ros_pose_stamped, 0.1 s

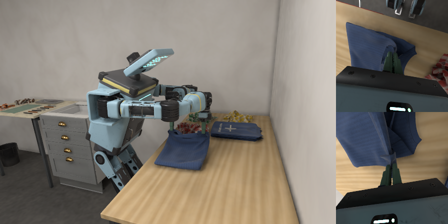R 514 41 955, 0 -17 -98, 0 98 -17, 5. L 305 47 954, 1 -21 -98, 0 98 -21, 2. Base. Camera 721 -1150 1448, -33 90 -29, 94 33 -5
right_pose: {position: {x: 0.5137, y: 0.0407, z: 0.9550}, orientation: {x: 0.000, y: 0.996, z: -0.087, w: 0.002}}
right_gripper: {position: 0.0054}
left_pose: {position: {x: 0.3055, y: 0.0468, z: 0.9539}, orientation: {x: -0.001, y: 0.994, z: -0.106, w: 0.003}}
left_gripper: {position: 0.0024}
base: {forward: 0.0000, left: 0.0000, turn_left: 0.000}

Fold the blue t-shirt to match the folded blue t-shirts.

right_pose: {position: {x: 0.5130, y: 0.0489, z: 0.9353}, orientation: {x: 0.000, y: 0.994, z: -0.107, w: 0.005}}
right_gripper: {position: 0.0033}
left_pose: {position: {x: 0.3050, y: 0.0560, z: 0.9335}, orientation: {x: 0.000, y: 0.992, z: -0.129, w: 0.005}}
left_gripper: {position: 0.0000}
base: {forward: -0.0001, left: 0.0000, turn_left: 0.000}
